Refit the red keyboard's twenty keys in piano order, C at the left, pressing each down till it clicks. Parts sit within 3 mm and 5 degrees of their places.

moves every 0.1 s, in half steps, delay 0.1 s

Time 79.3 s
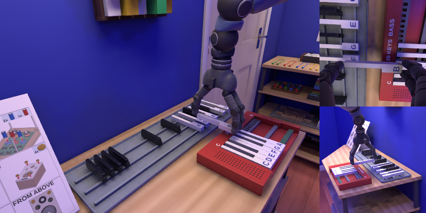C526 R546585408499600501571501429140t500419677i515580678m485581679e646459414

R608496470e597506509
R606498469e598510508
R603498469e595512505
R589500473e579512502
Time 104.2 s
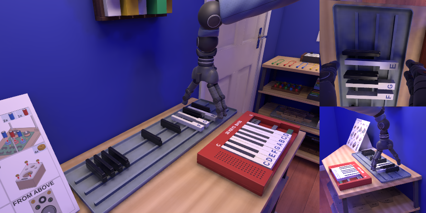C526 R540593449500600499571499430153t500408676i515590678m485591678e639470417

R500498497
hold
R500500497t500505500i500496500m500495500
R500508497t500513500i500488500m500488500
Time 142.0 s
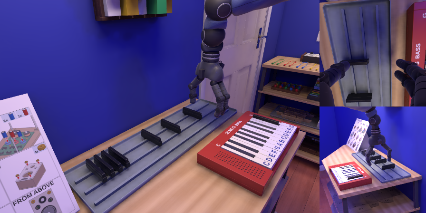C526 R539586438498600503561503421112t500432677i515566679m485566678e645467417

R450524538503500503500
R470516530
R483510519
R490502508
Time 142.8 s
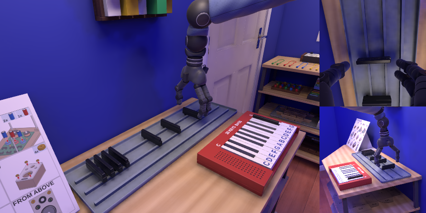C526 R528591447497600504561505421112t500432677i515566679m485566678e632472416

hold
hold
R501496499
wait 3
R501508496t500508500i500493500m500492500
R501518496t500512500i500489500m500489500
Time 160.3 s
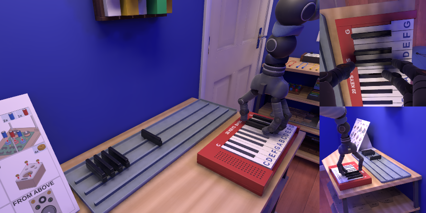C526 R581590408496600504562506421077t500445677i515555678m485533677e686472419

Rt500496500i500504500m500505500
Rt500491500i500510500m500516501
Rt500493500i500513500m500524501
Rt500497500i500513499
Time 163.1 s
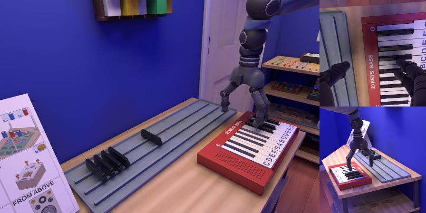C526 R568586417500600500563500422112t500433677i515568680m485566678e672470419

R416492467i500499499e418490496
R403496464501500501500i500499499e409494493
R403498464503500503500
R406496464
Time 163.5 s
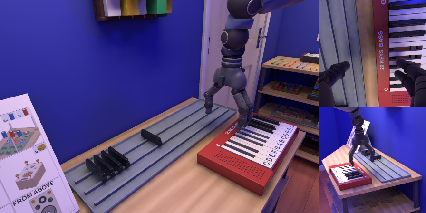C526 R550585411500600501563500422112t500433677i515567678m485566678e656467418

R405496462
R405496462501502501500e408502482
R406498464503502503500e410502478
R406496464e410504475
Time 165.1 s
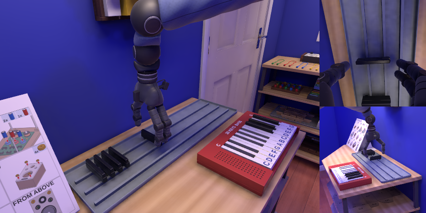C526 R486591403498600504562504421112t500433677i515567678m485566678e593474399

hold
R500508497t500501500i500499500m500499500
R501520496t500509500i500490500m500491500
R501516496499500501500t500511500i500488500m500489500
Rt500510500i500488500m500489500
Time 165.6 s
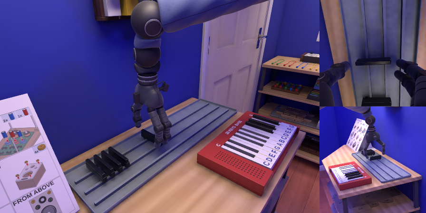C526 R486594403497600504562505422108t500435677i515564678m485564678e593475399

Rt500506500i500488500m500489500
Rt500504500i500495500m500490500
R500498497t500492500i500501500m500495500
Rt500496500i500499500m500500499
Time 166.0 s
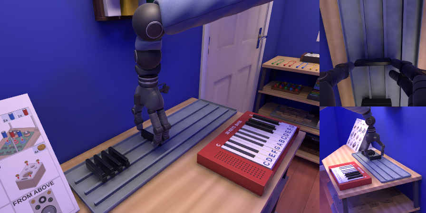C526 R486594403497600504562505421086t500443677i515553678m485550678e594476400

Rt500505500i500493500m500496500
R501494499t500518499i500486499m500489499
R501484499t500523498i500483498m500484498
R503472494t500519498i500482498
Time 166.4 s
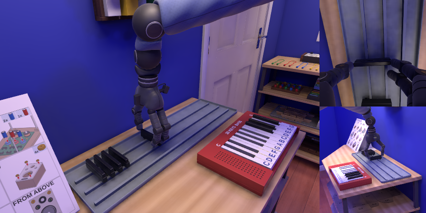C526 R486594403497600504562505421083t500443677i515551678m485545678e594476400

R515464481t500521497i500476497m500489498
R532460467i500473497m500493499
R554452458t500517498i500477498m500496500
R574450454t500514499i500478498m500501501e562464521
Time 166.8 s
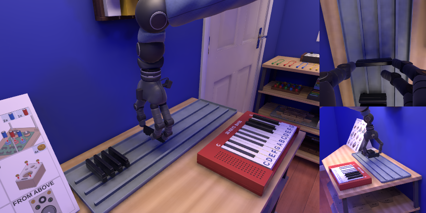C526 R489588400496600504562505421072t500448676i515554678m485530676e598472401

R592462470t500511499i500480498m500504501
R603480491t500509500i500482499m500505501
R608492506t500508500i500483499m500505501
R610496510t500508500
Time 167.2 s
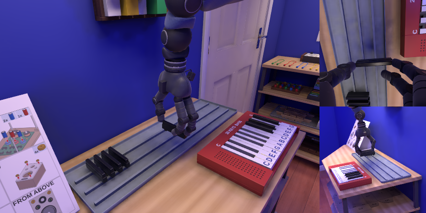C526 R508580394496600504562506422074t500447676i515554678m485532676e615465407

R611496511t500511499i500479498m500501500e598496532
R610496510t500515498i500477497m500497499e599496528
R607496510t500517498i500476497m500495499e597502523
R608496511500498497500e602506522
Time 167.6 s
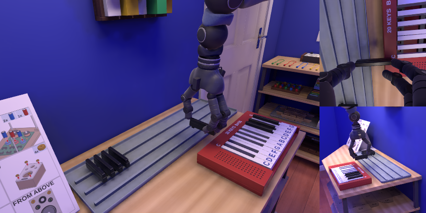C526 R531580397496600504562506421075t500446677i515553678m485534677e637464414

R611496511t500515499i500479498m500499500e606506517
R610498510t500513499i500480498m500501500e607504513
R608498511t500512499i500482498m500503500e605482500
R604498510t500511499e599480495
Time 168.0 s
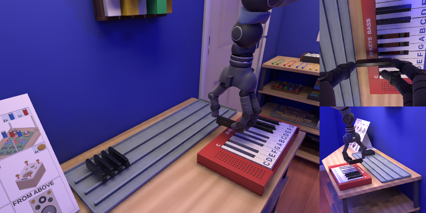C526 R555580399496600504562506422073t500447676i515553678m485531676e660464417

R587504508e585500499
R567514507i500479498e564518504
R537516504t500513499i500478498m500499500e536518505
R514514499t500514499e514512505
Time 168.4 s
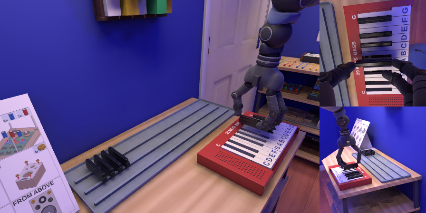C526 R573582401496600504562505422075t500446676i515553678m485534676e678463417

hold
R500500497
hold
Rt500513499i500480498
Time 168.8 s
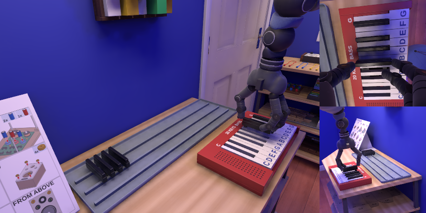C526 R575584402497600504562505422074t500446676i515553678m485533676e679464417

R500498497
R497500494503500503500
R495500490504502504500
R494502489504502504500
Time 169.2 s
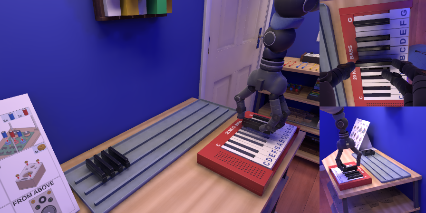C526 R575584401496600505562506422074t500446676i515553678m485533676e679464417

R492502488503502506500
R495504490
R500506494
R500508497
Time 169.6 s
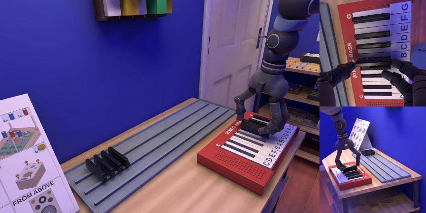C526 R574585400493600507561509421074t500446676i515553678m485533676e679465417

R499506499
R500506497
R503506497
R503506497500500497500
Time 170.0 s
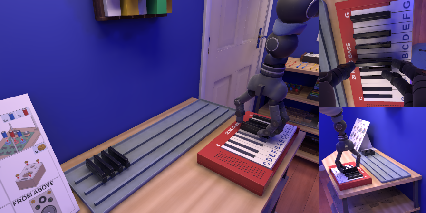C526 R574588400493600507561509421074t500446676i515553678m485533676e679466418

R499506499497500494500
R496506499496500496500
R499506499497500497500
R501504499
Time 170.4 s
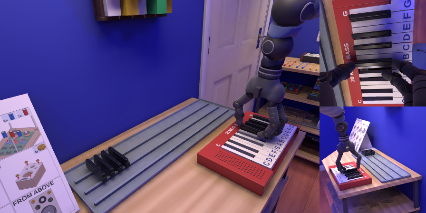C526 R574590400496600504561506421074t500446676i515553678m485533676e677467418

hold
R500496497i500481498
hold
hold
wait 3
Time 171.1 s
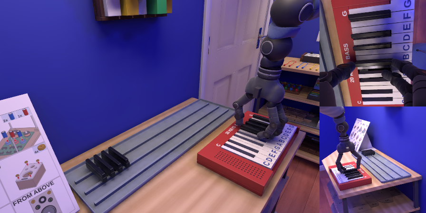C526 R574590400496600504561506421074t500446676i515553678m485533676e676467418

Rt500506500i500490499
R500498497499500499500t500499500i500499500
Rt500498500i500501500m500502500
Rt500497500i500502500m500503500
R500496497t500497500i500504500m500505500
Rt500493500i500508500m500513501
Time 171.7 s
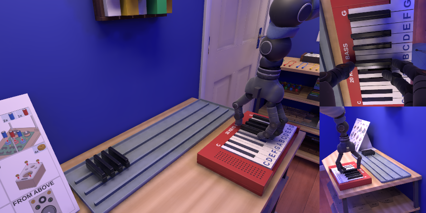C526 R574590400497600503561505421079t500444676i515555678m485534676e676467418

Rt500492500i500509500m500524501
Rt500496500i500505500m500522501
Ri500499500
Rt500501500i500498500m500506500
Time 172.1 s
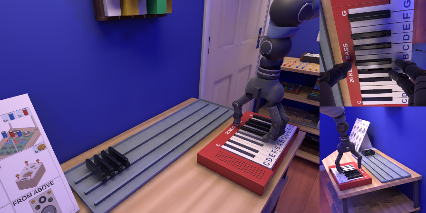C526 R574590400497600503561505421100t500437677i515563678m485555678e676467418

R500486497
R500468497
R489464506499500499500
R472478526494498495500
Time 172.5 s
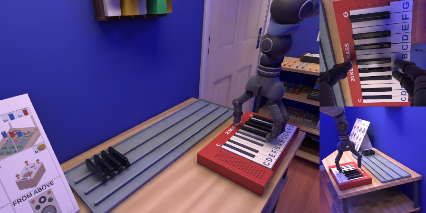C526 R574587400497600503561505421101t500437677i515562678m485560678e677466418

R455492541494498492500
R450500544497498494500e448498501
R459508536e462500501
R478514518
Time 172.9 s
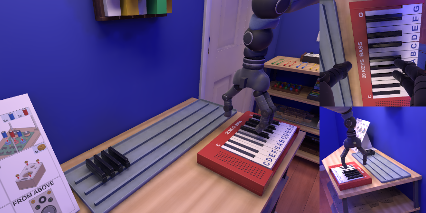C526 R566585408501600499562499422101t500437677i515562678m485560678e668465418

R493518505
R500516500503500503500
R501512499
R501512499503500503500
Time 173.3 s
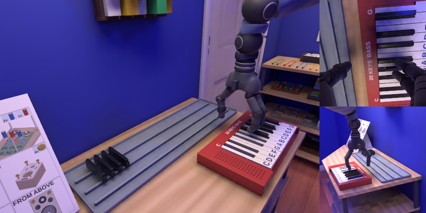C526 R563588411501600500563499422102t500437677i515562678m485560678e665466418

R501512499504500504500
Ri500498501
R503512497i500497501
hold
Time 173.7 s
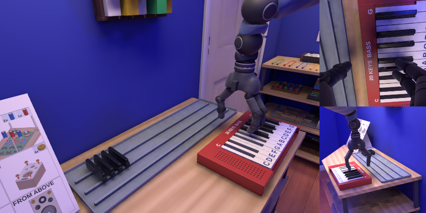C526 R563588411501600500563499422102t500438677i515563677m485560678e664466418

Ri500496502
R503502497t500494500i500502502m500506500
R501484499500500503500i500503502
R490476491i500504502
R466478478i500503500
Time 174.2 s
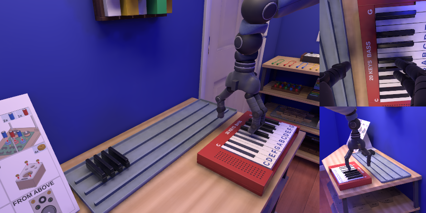C526 R563588411501600499563499422109t500433677i515564678m485564678e664466418

R440486462e442490493
R420492452i500500499e417490490
R410494448503500500500e407496489
R404496445e404500486
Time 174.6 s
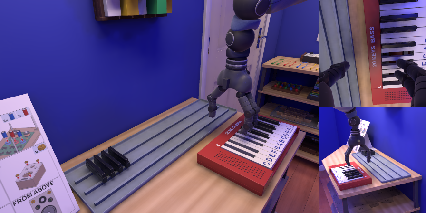C526 R552585404500600500563499422112t500432677i515567678m485566678e653463417

R407496445501500501500e408502482
R407498445e408504479
R407498445502500504500e408506476
R405496444e409506472
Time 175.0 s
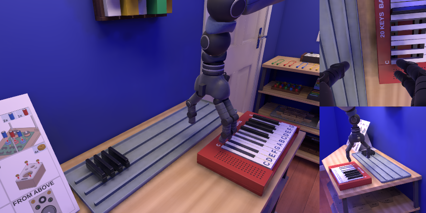C526 R531585394501600501562500422112t500432677i515566678m485566678e632463412

R407496445e408508468
R407498445501502501500e408510465
R407496445e409510461
R407498445e411512458
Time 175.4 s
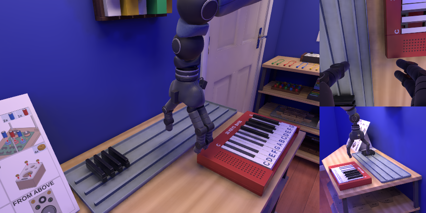C526 R511585383500600501562501421112t500432677i515566678m485566678e612463405

R407496445e411514455
R407496445503500503500e413514451
R407498445e415514448
R407498445e416516443
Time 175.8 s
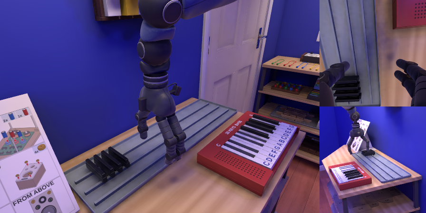C526 R491584372499600502562502421112t500432677i515566678m485566678e593464395

R405496447502500504500e418516439
R407498445e419518435
R406504458e419524432
R403510477
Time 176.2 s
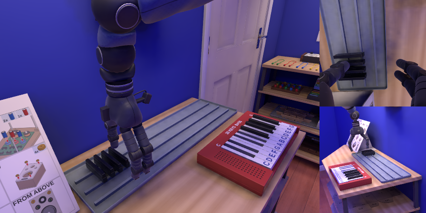C526 R471584361498600503561503421112t500432677i515566678m485566678e575467382

R411518503
R429522525503500503500
R454520534
R473512527
